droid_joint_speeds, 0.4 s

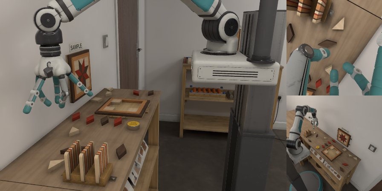R joints -36 48 73 0 59 66, 592 386 208, -1 -1 -100, 86 -51 0, 37, tips 0 -26 146, 112 -36 130, 15 21 147, -15 21 147, -107 -35 135. Torso joints 844. Base. Camera 185 1080 465, 17 -94 -30, -98 -18 0

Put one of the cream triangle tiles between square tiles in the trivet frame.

[-0.09, 0.55, -0.34, 0.00, -0.22, -0.13, 0.77, 0.000, 0.000, 0.000, 0.000, 0.000, 0.000, 0.000, 0.000, 0.000, 0.000, 0.000, 0.000, 0.000, 0.000, 0.000, 0.000, 0.000, 0.000, 0.000]
